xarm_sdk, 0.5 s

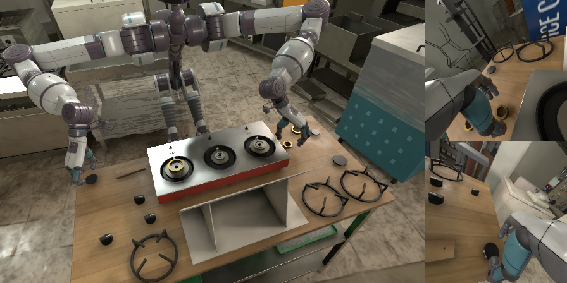R 585 -521 35, 1 -1 -100, 86 -50 1, 32, tips 24 22 136, 24 94 137, 8 54 93. L 695 336 47, 0 0 -100, -65 -76 0, 68, tips 21 -14 153, 33 -102 155, 10 -102 155. Base. Camera 1336 -237 817, -68 22 -70, 33 94 -2
right.set_servo_cartesian([584.9, -520.7, 35.0, 179.3, 0.1, 59.8])
right.set_gripper_position(226)
right.move_thumb(23.7, 22.1, 135.7)
right.move_index(24.1, 94.2, 137.4)
right.move_middle(8.2, 54.2, 93.1)
left.set_servo_cartesian([694.9, 336.3, 46.9, 179.9, -0.2, -40.8])
left.set_gripper_position(485)
left.move_thumb(21.0, -13.5, 153.3)
left.move_index(33.4, -101.9, 154.7)
left.move_middle(9.6, -101.9, 154.6)
base.move(0.0, 0.0, 0.0)

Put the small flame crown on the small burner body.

right.set_servo_cartesian([584.9, -520.5, 35.2, 179.3, 0.1, 59.8])
right.set_gripper_position(232)
right.move_thumb(23.6, 21.8, 135.7)
right.move_index(24.1, 94.3, 137.4)
right.move_middle(8.0, 54.1, 93.5)
left.set_servo_cartesian([694.6, 336.1, 39.3, 180.0, -0.3, -40.8])
left.set_gripper_position(417)
left.move_thumb(21.0, -18.5, 153.3)
left.move_index(33.4, -96.9, 154.7)
left.move_middle(9.0, -96.7, 154.6)
base.move(0.0, -0.1, 0.0)
